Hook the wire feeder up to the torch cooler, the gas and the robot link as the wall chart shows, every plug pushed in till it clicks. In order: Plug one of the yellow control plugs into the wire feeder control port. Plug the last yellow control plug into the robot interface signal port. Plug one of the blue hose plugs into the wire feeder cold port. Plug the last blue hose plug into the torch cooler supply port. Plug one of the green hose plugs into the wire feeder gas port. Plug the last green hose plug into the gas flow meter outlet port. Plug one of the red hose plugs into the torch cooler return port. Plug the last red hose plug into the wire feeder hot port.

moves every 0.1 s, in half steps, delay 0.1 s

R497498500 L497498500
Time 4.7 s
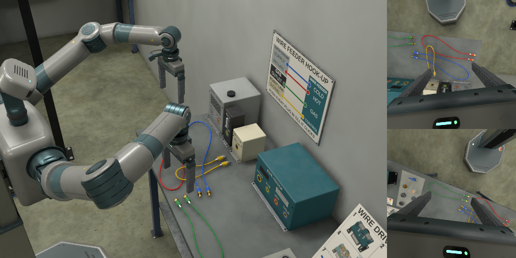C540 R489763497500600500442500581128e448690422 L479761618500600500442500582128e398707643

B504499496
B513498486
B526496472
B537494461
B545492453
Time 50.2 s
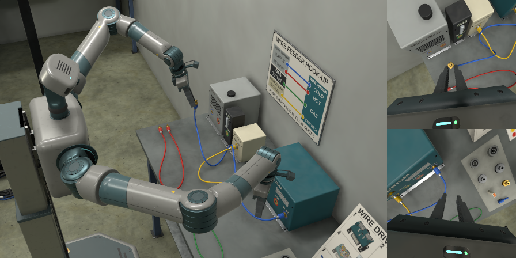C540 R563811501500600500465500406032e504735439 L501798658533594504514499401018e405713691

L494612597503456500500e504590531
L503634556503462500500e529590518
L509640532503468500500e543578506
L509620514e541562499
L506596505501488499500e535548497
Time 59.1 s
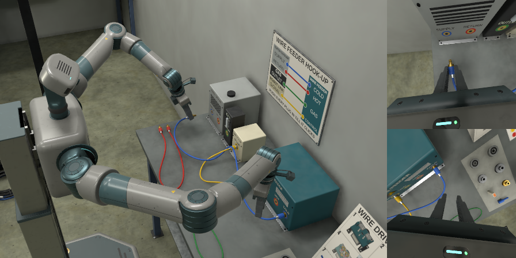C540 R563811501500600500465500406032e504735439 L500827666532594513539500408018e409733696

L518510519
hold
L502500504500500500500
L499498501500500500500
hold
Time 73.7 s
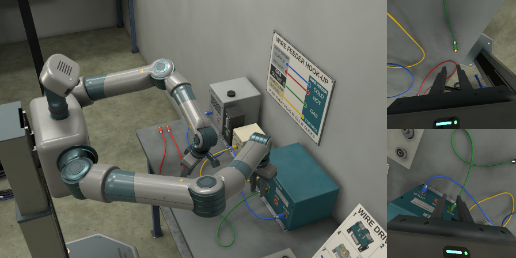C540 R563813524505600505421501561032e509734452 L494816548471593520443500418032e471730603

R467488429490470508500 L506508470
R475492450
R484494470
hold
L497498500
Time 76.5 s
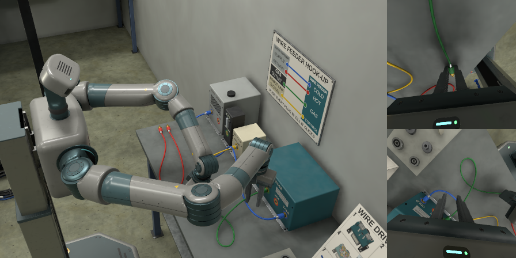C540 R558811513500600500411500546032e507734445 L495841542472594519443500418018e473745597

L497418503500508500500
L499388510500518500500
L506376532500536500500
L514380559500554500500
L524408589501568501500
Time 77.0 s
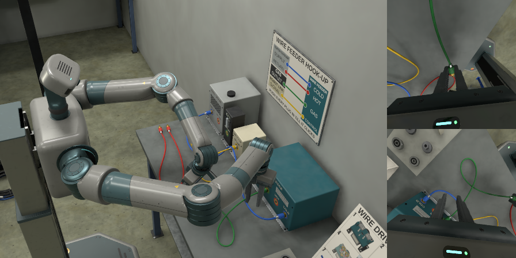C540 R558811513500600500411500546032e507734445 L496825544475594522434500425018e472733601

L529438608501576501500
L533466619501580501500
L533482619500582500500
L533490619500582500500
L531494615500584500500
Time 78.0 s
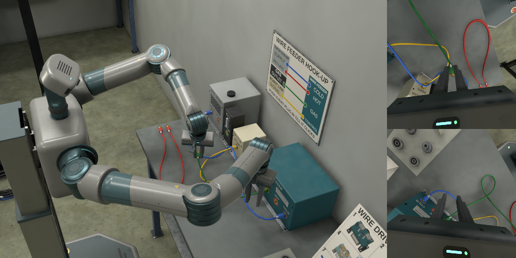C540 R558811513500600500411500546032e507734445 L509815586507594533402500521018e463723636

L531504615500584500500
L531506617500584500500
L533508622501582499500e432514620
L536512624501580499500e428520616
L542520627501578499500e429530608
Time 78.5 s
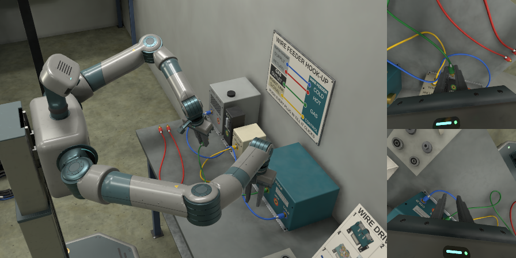C540 R558811513500600500411500546032e507734445 L516817610525594523432500573018e451725659

L547534618500570500500e441542589
L552550604500558500500
L551558578500540500500
L545554552
L530540530
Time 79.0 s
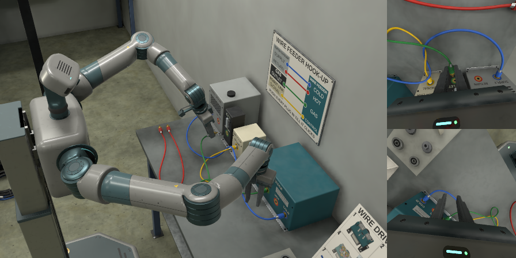C540 R558811513500600500411500546032e507734445 L525825628530594513461500592018e443733671

L516524512
L506510505
hold
hold
hold
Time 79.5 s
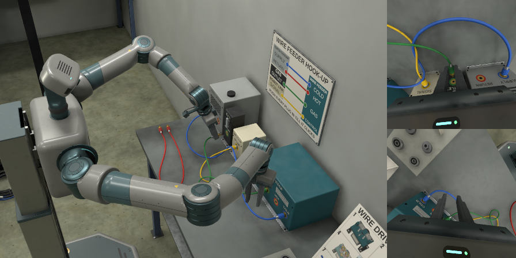C540 R558811513500600500411500546032e507734445 L529829630531594512463500593018e444736671

L497498500
hold
hold
hold
hold
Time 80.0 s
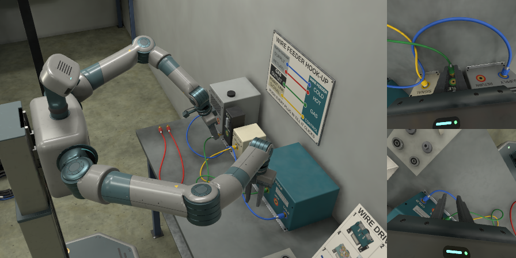C540 R558811513500600500411500546032e507734445 L529829630531594512463500593018e444736671

hold
L509498505500504500500
L519498509
L523498510
L520498507
L519498509
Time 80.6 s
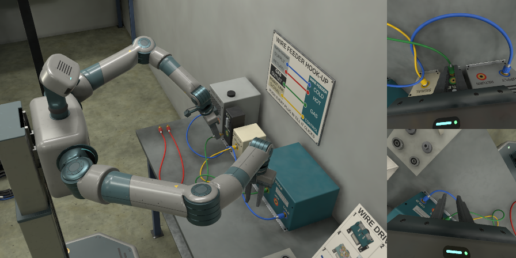C540 R558811513500600500411500546032e507734445 L531829631531594512464500593018e445737670

L519498509
L520498510
L523498510
L527498511
L529496513
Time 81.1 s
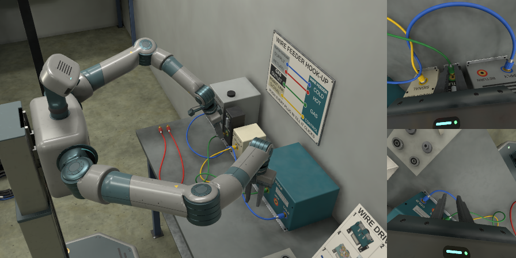C540 R558811513500600500411500546032e507734445 L536829633531594512465500594018e447738669

L532500515
L532500515
hold
hold
L512500508
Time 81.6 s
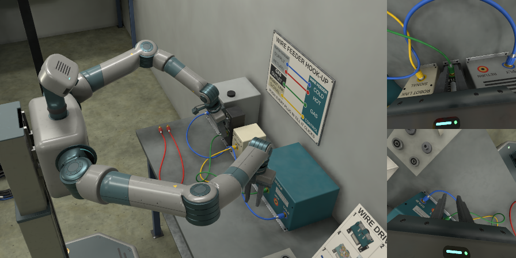C540 R558811513500600500411500546032e507734445 L538829634529595511464500593018e448739667

L506500505
L504500504
hold
hold
hold
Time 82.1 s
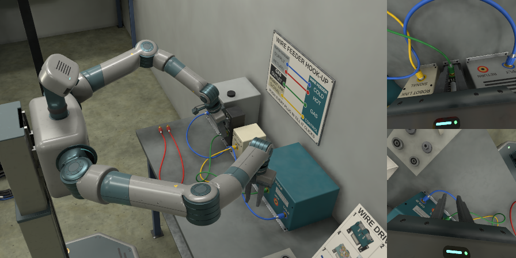C540 R558811513500600500411500546032e507734445 L538829634529595512464500593018e448739667

L506500503501502496514
hold
hold
L496498502
hold
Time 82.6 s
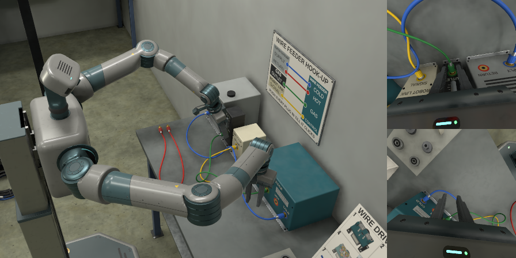C540 R558811513500600500411500546032e507734445 L540829634531594512465500594032e448739667

hold
L496496502
L493482499
L484462497500498500500
L467436497500492500500e483458509
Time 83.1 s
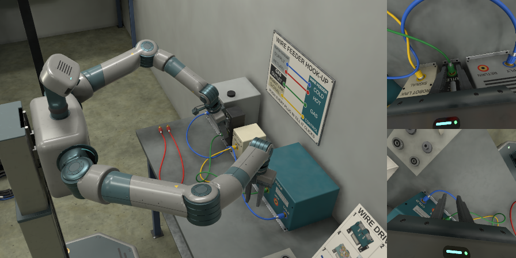C540 R558811513500600500411500546032e507734445 L539828634531594512465500594032e447738668

L445418501500484500500e471440517
L419426515500466500500e460438526
L399444528500450500500e456448531
L389466540500436500500e456460531
L387478541500426500500e463470526
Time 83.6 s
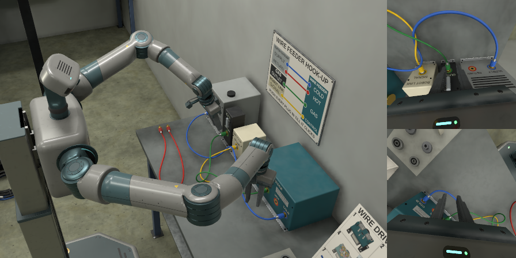C540 R558811513500600500411500546032e507734445 L525815637529594519445500584032e440727673

L390488544500422500500e467474521
L395490542500420500500
L396494541500418500500
L397496539500418503500
L396502541500418503500
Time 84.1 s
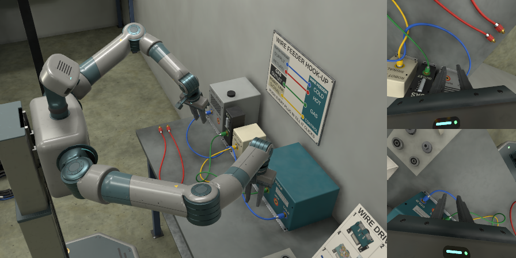C540 R558811513500600500411500546032e507734445 L507813644518594529414501550032e433722678

L396504541500420503500
L392508542501420501500e469500526
L388508544501424501500e462502530
L388512544501432501500e452500535
L392514542501442501500
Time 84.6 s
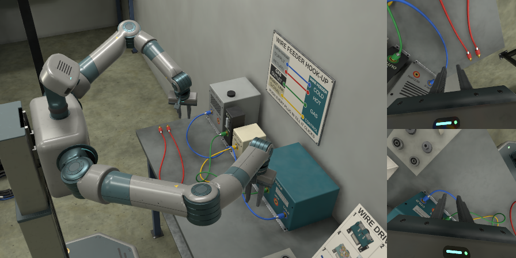C540 R558811513500600500411500546032e507734445 L487815652500594534400500500032e426722683

L406514536500460500500
L422512529
L447508520500490500500
L468504512
hold
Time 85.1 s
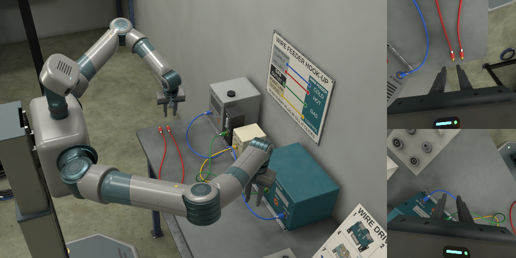C540 R558811513500600500411500546032e507734445 L472817658493594533402501479032e417723689

hold
hold
hold
L496524499
L494552500
L494582500
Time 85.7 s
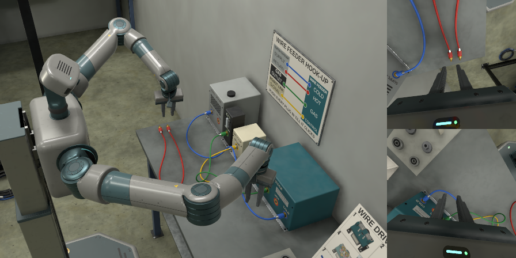C540 R558811513500600500411500546032e507734445 L471819658493594533402500478032e417725689

L496596502e528554499
L496592502
L496580499
L496562499
L497548500
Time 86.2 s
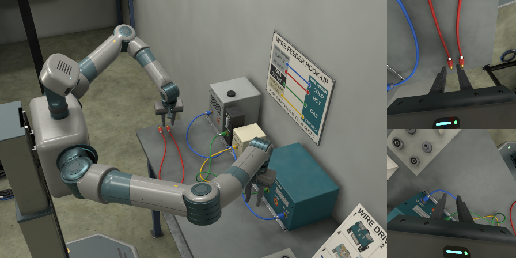C540 R558811513500600500411500546032e507734445 L470837659492594534402500478032e422734689

L497532500
L497522500
hold
L499504499500500500468
hold
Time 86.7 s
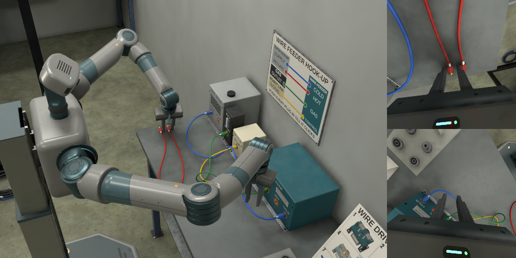C540 R558811513500600500411500546032e507734445 L470841659493594533402500478032e423737689

hold
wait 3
L497496500
L497480500
L500456500
L500418500500510500500
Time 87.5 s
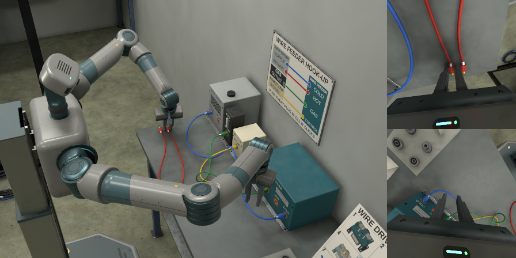C540 R558811513500600500411500546032e507734445 L470840659493594534402500478017e422736689

L506388500500524500500e472434501
L520376496500546500500e467426500
L536382492499562501500e470428497
L562408488499576501500
L581438485499584501500
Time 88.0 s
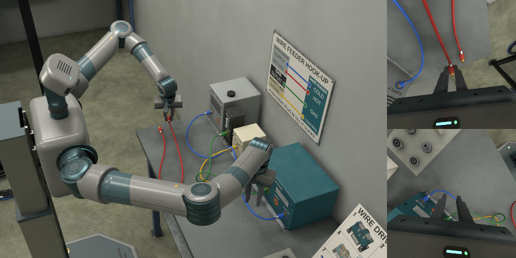C540 R558811513500600500411500546032e507734445 L474821658501594534400500502017e416723690

L594466483500588500500
L601484481500588500500
L601496481499588499500e522510490
L604504481499588499500e524516492
L605514482499590499500e526522492
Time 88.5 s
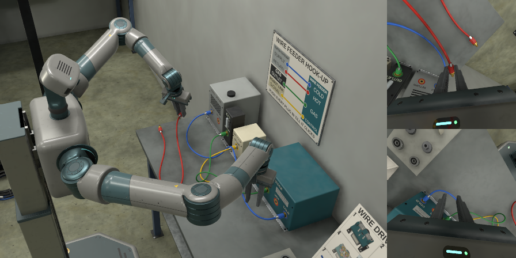C540 R558811513500600500411500546032e507734445 L494815654519595527420499560017e419723688

L610524483500588497500e529530491
L609542490500580497500
L602554498500568497500
L584560506500548497500
L563556508
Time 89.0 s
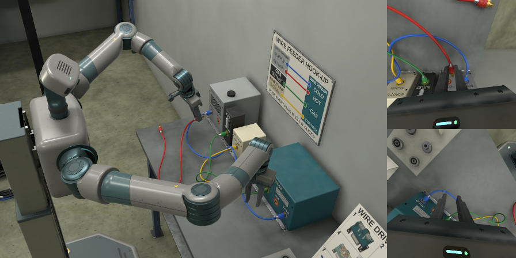C540 R558811513500600500411500546032e507734445 L512822652529595515456499590017e426730686

L539542508
L519526506
L507512504
L500504503500500500500
hold
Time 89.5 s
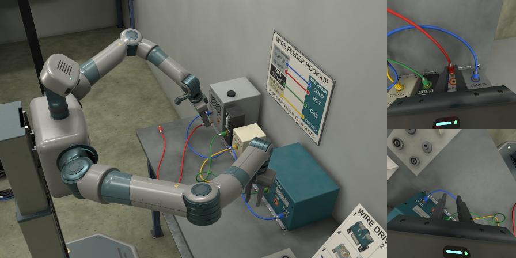C540 R558811513500600500411500546032e507734445 L519829653531594512463500593017e429734685

hold
hold
hold
hold
hold
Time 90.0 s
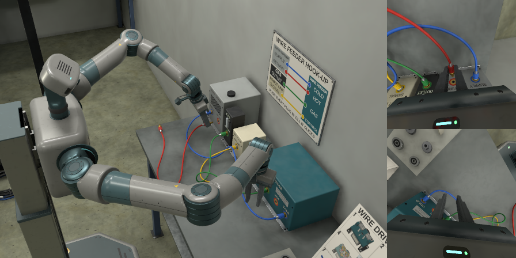C540 R558811513500600500411500546032e507734445 L519829654531594512463500593017e429734685

L517498505499500501500
L533498511
L540498512
L535498512
L529498510500500500500
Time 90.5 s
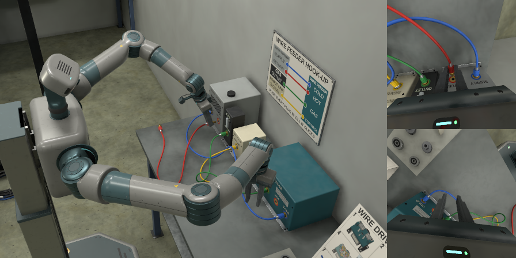C540 R558811513500600500411500546032e507734445 L525829655530595512463500593017e432736682

L525496512
L526496513
L530496514
L533500514
L533500514
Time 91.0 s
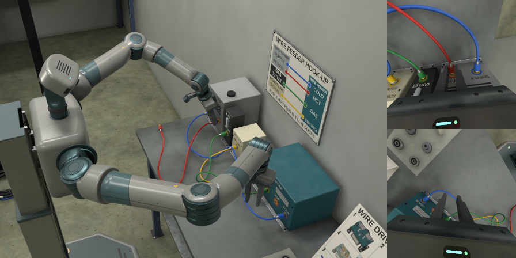C540 R558811513500600500411500546032e507734445 L529829657528595511463500593017e435737680

hold
hold
L513500506
L507500504e500498500
L506500503e501494499
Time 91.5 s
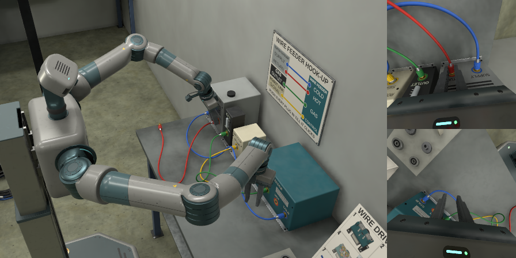C540 R558811513500600500411500546032e507734446 L530829657527596511463500593017e436738679

L506500503
hold
hold
hold
R488498516 L506500503501500496515
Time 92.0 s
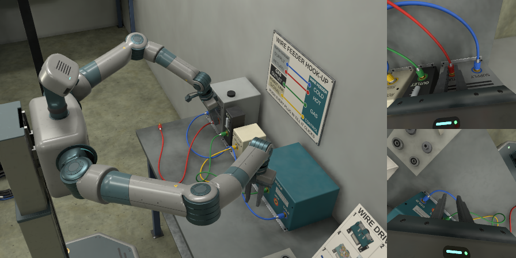C540 R558811513500600500411500546032e507734445 L530829657528595511463500593017e436736680

R475498537500498500500
R454500569501494499500
R435500595503492497500e515490543 L500498500
R420500619506488497500e518490554 L496484499
R410500632507486498500e520488564 L487462496500500500500
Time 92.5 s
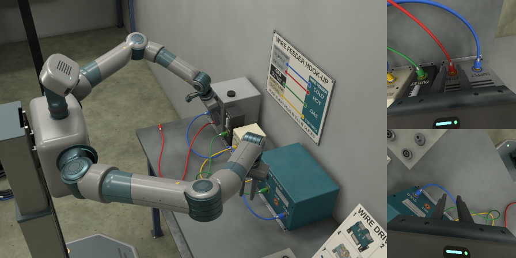C540 R549811528502600501409501542032e509733450 L530828657529595512463500593032e436736680

R404500639508486497500e522490574 L466430496
R399500641508484497500e524494587 L439408496499500501500
R398500642511482497500e523496591 L402408504499500504500
R398500645511480497500e522500598 L375418513497500506500
R400500647513480498500e519502604 L352432523498500509500
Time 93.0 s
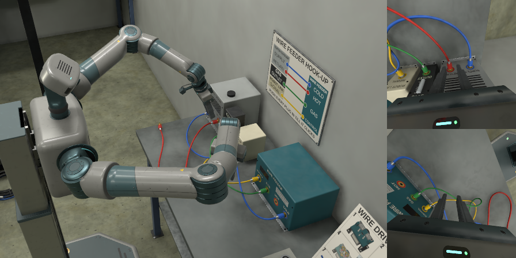C540 R530812555504600507405501532032e513731465 L516813658528595511463500593032e425727685

R401502645513480498500e515500608 L343442528496500510500
R401502642513478498500 L339444532495500512500
R401502642513478498500 L341442539494500513500
R401502642513478498500 L348436552495500512500
R401502642514478499500e499508623 L357430562495500512500
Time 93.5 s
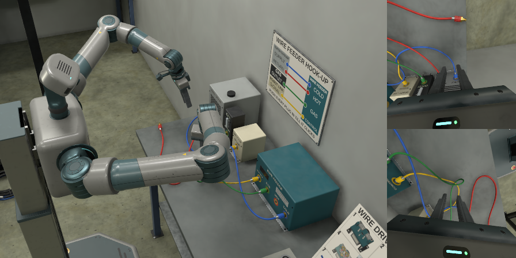C540 R512812583504599515402501518032e515731487 L487801666523597509463500593032e399722697

R401502642514478499500 L378430576496500510500
R401504642514478499500 L399432579496500510500e394500522
R402508641514478499500 L426442573
R402508641514478499500 L451452561
R402508641514478499500e472526626 L471466541
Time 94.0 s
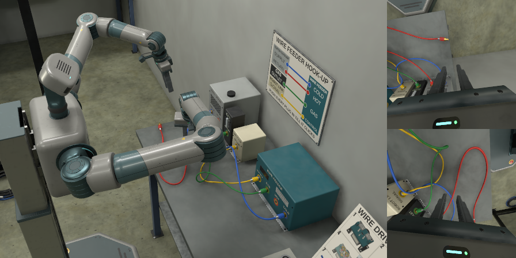C540 R496814608502597523400500506032e513733511 L472791679519598506463501593032e378723702

R402508641513480501500e464522629 L484480523
R402510641513482501500e456522633 L491488510501500501500
R402510641511482499500 L494494503
R401512642511484499500
R402512641510484501500
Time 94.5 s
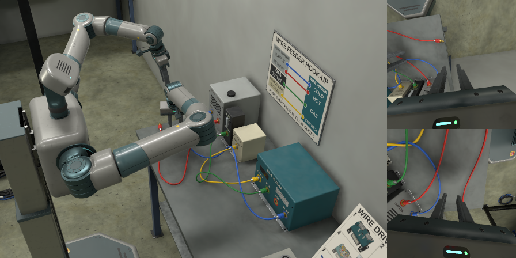C540 R476816638498595530400500492032e505737536 L470789682518598507463500593032e376723702

R408512632510488501500e431534621
R415510620507490501500e429528608
R429506600506494500500
R444504576506496500500
R463502550
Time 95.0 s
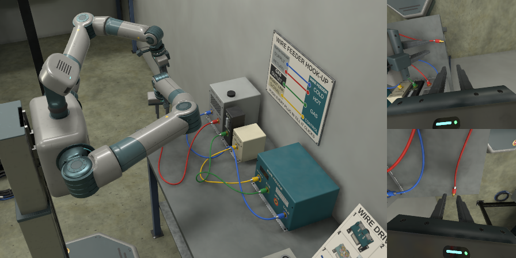C540 R462818658495595532401500486032e492742556 L470789682518598507463500593032e376723702

R480500528
hold
hold
hold
R499498499500500500500
hold
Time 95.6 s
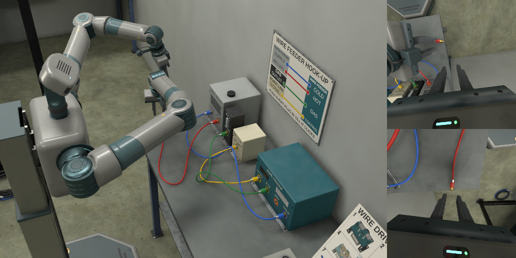C540 R460818662495594534401500486032e490743559 L470789682518598507463500593032e376723702

hold
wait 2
R500498494 L500496494
R500498492 L501496493
hold
hold
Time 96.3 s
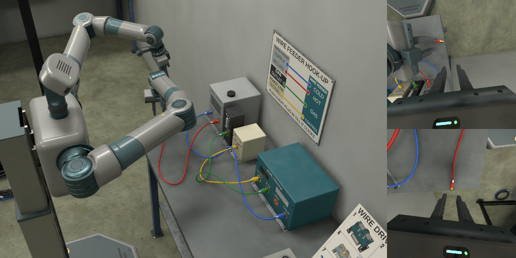C540 R460819661495594533401500486032e490743559 L470788682518598507463500593032e376723702

hold
hold
R500524497
R500550497
R500580497e495550512
R500594497
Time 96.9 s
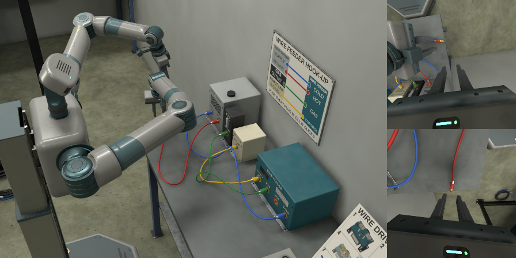C540 R460824661495594533401500486032e490747559 L470788682518598507463500593032e377723702

R500590497
R498580496
R497560497
R498546496
R497532497
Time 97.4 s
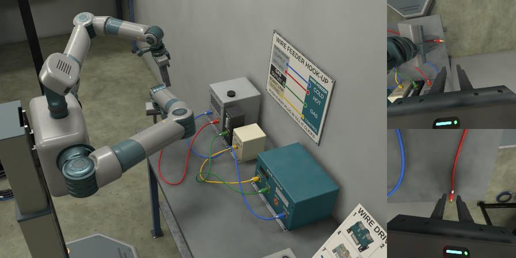C540 R460839661495594533401500486032e489756560 L470788682518598507463500593032e377722702

R500520497
R500512497
R500506497500500500468
hold
hold
